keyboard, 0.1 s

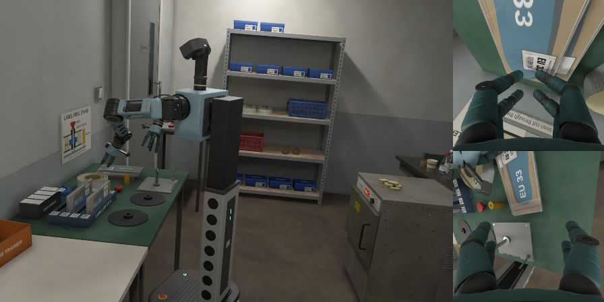R -401 552 2106, -21 89 -40, 15 44 89, 112, tips 19 -66 131, 19 66 131, -19 66 131, -19 -66 131. L -625 633 2023, -50 83 26, 2 30 -95, 17, tips 19 18 131, 19 -16 130, -19 -16 131, -19 16 131. Base. Camera 1533, 2 25 97, 100 -8 0

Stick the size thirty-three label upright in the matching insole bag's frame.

L> f4 s3 k3
